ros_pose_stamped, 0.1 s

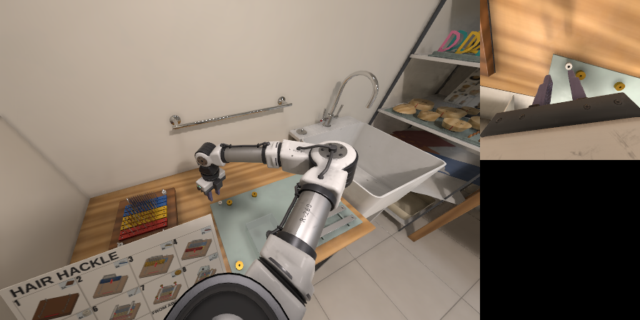R 680 18 853, 0 1 -100, 65 -76 -1, 32. Base. Camera 252 -16 1418, 74 -14 -66, -18 -98 0
pose: {position: {x: 0.6798, y: 0.0184, z: 0.8532}, orientation: {x: -0.937, y: -0.349, z: -0.001, w: 0.003}}
gripper: {position: 0.0315}
base: {forward: 0.0000, left: 0.0000, turn_left: 0.000}

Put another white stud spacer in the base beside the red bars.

pose: {position: {x: 0.6871, y: -0.0023, z: 0.8212}, orientation: {x: -0.926, y: -0.378, z: -0.001, w: 0.003}}
base: {forward: -0.0001, left: -0.0001, turn_left: 0.000}
